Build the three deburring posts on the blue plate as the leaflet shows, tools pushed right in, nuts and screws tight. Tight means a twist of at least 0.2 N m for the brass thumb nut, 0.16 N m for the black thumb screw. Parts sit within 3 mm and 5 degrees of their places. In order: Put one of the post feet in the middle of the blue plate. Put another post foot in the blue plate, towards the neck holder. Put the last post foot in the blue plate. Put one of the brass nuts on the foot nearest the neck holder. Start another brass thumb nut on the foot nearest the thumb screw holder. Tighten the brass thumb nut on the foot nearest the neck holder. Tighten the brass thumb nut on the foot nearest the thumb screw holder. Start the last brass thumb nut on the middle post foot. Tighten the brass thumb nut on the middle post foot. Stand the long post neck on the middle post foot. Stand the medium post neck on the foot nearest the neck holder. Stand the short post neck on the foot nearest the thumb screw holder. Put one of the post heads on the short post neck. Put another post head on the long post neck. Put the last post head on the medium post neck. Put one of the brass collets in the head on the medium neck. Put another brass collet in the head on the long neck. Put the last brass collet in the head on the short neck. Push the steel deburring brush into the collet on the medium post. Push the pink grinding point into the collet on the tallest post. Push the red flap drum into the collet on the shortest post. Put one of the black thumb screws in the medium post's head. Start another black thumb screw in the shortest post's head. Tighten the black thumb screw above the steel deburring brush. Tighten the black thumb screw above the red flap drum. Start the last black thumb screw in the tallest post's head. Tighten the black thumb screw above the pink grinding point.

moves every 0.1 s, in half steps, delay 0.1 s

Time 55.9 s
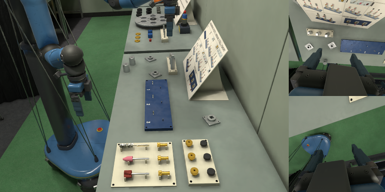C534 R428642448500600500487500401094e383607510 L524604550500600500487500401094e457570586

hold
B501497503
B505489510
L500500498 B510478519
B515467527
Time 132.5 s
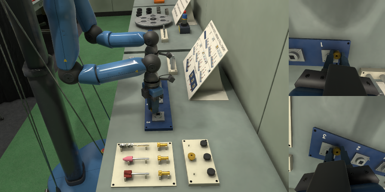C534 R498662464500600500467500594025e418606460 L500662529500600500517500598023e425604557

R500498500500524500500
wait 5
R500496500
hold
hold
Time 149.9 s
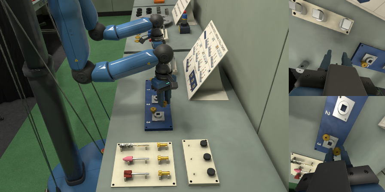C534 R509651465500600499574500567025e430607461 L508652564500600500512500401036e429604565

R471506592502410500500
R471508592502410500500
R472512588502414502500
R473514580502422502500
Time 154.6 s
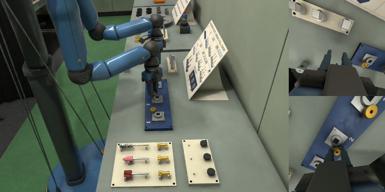C534 R499661497500600500416500446025e428607460 L508652564500600500512500401036e429604565

R500500500500618500500
R500500500500616500500
R500500500500616500500
R500500500500618500500
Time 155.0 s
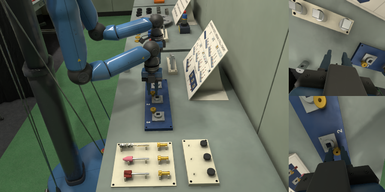C534 R499662497500600500405500532025e428607460 L508652564500600500512500401036e428604565

R500500500500610500500
R500500500500568500500
hold
R500500500500504500500
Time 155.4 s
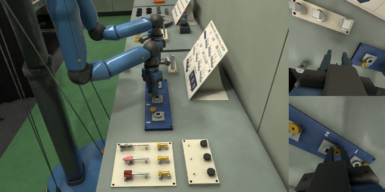C534 R499662497500600500434500575025e428607460 L508652564500600500512500401036e428604565

hold
hold
R500500500500500500510
R500500500500500500507
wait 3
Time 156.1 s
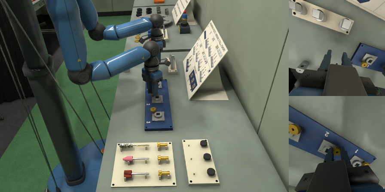C534 R499662497500600500434500576032e428607460 L508652564500600500512500401036e428604565

hold
R500500500500492500500
R500500500500452500500
R500498500500408500500
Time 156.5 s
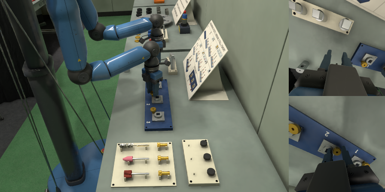C534 R499662497500600500429500571032e428607460 L508652564500600500512500401036e428604565

R500498500500390500500
R500500500500386500500
R500500500500386500500
R498500500500386500500
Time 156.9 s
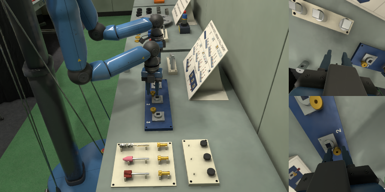C534 R499662497500600500401500484032e428607460 L508652564500600500512500401036e428604565

R498498500500386500500
R500498500500386500500
R500500500500388500500
R500500500500388500500
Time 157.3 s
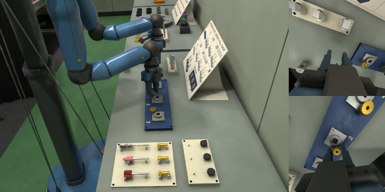C534 R499661497500600500439500421032e428607460 L508652564500600500512500401036e428604565

R500500498500386500500
R500500498500386500500
R500500500500386500500
R500498500500386500500
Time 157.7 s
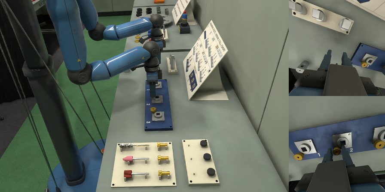C534 R499662496500600500521500402032e428607460 L508652564500600500512500401036e428604565

R500498500500386500500
R500500500498386500500
R500500500498386498500
R500500500500386500500
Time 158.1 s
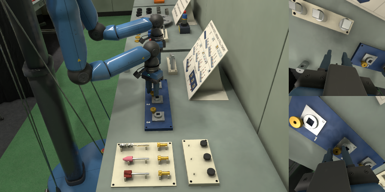C534 R499661497500600500588500453032e428607460 L508652564500600500512500401036e428604565

R498500500500388500500
R498498500500388500500
R500498500500386500500
R500500500500386500500
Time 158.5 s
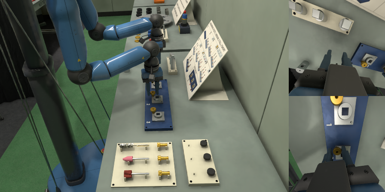C534 R499661497500600500593500537032e428607460 L508652564500600500512500401036e428604565

R500500500500386500500
R500500500500394500500
R500500500500434500500
hold
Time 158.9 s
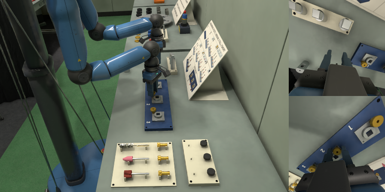C534 R499661497500600500539500592032e428607460 L508652564500600500512500401036e428604565

hold
hold
R500498500500500500468
hold
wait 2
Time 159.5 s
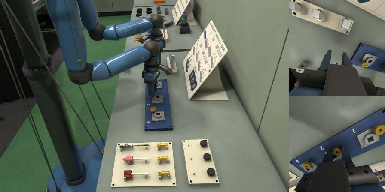C534 R499661497500600500535500594032e428607460 L508652564500600500512500401036e428604565

hold
hold
hold
hold
R498500500500526500500
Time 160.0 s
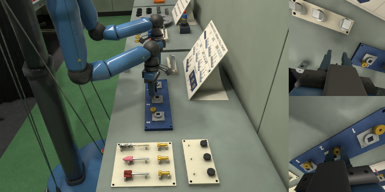C534 R499661497500600500535500594023e428607460 L508652564500600500512500401036e428604565

R498500500500572500500
R498500500500604500500
R500500500500614500500
R500500500500616500500
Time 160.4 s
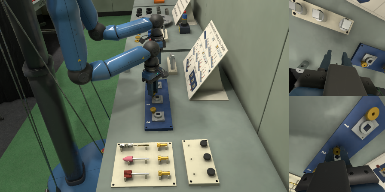C534 R499661497500600500587500550023e428607460 L508652564500600500512500401036e429604565

R500500500500616500500
R500500500500614500500
R500500500500614500500
R500500500500616500500
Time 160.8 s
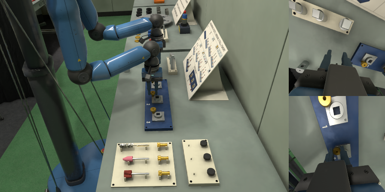C534 R499661497500600500597500476023e428607460 L508652564500600500512500401036e428604565

R500500500500616500500
R500500500500614500500
R500500500500614500500
R500500500500616500500
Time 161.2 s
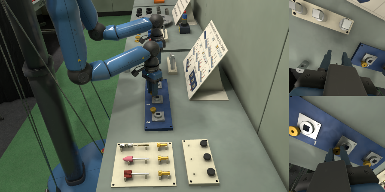C534 R499661497500600500533500406023e428607460 L508652564500600500512500401036e428604565

R500500500500616500500
R500500500500616500500
R500500500500614500500
R500500500500614500500
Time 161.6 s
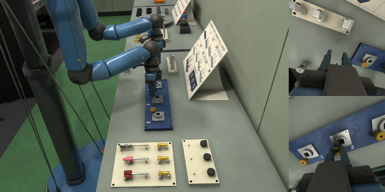C534 R499661497500600500449500414023e428607460 L508652564500600500512500401036e428604565

R500500498500614500500
R500500498500616500500
R500500498500616500500
R500500498500614500500
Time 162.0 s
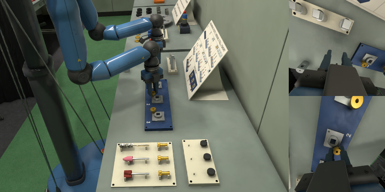C534 R499661497500600500403500474023e428607460 L508652564500600500512500401036e428604565

R500500498500614500500
R500500498500616500500
R500500498500616500500
R500500498500588500500
